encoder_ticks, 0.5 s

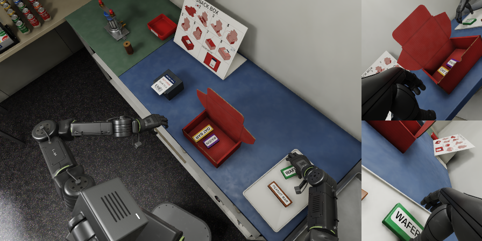R joints 81 64 -103 71 125 -39 -66, 573 -402 900, 11 -9 -99, 64 77 0, 73, tips 12 -3 104, 18 83 106, 3 82 105, -10 83 102, -23 81 89. L joints 59 72 -69 137 47 -53 43, 441 173 1009, 16 -9 -98, -85 49 -18, 40, tips 13 -14 105, 18 -66 106, 3 -66 105, -11 -66 102, -23 -68 92. Torso joints 759. Base. Camera 165 -218 1979, 33 31 -90, 48 -87 -12
2964,2777,872,2861,3465,1606,1303,73,12,-3,104,18,83,106,3,82,105,-10,83,102,-23,81,89,2724,2872,1263,3610,2587,1449,2540,40,13,-14,105,18,-66,106,3,-66,105,-11,-66,102,-23,-68,92,759,0,0,2048

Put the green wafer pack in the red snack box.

2896,2753,903,2812,3506,1617,1228,54,13,7,105,18,74,106,3,71,105,-10,74,102,-23,71,92,2724,2872,1263,3610,2587,1449,2540,40,13,-13,105,18,-66,106,3,-66,105,-11,-66,102,-23,-68,92,759,0,0,2048
